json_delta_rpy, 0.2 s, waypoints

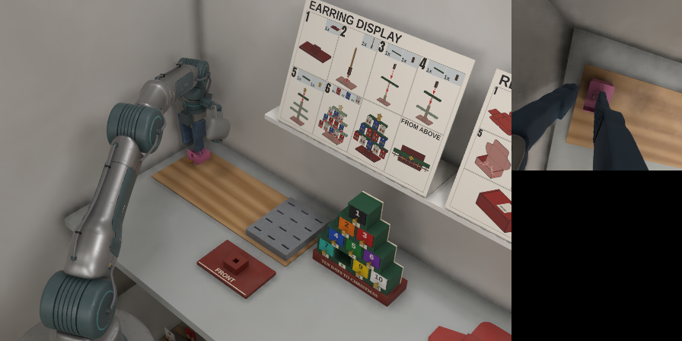R 669 338 51, 0 0 -100, 0 -100 0, 32. Base. Camera -416 -935 1277, 57 54 -62, 69 -72 0

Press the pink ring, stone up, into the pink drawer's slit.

{"arm": {"position": {"x": -0.1, "y": -5.7, "z": -2.0}, "rotation": {"roll": -0.1, "pitch": 0.2, "yaw": 0.0}, "grip": 0.55}, "base": {"forward": -0.1, "left": 0.5, "turn_left": 0.0}}
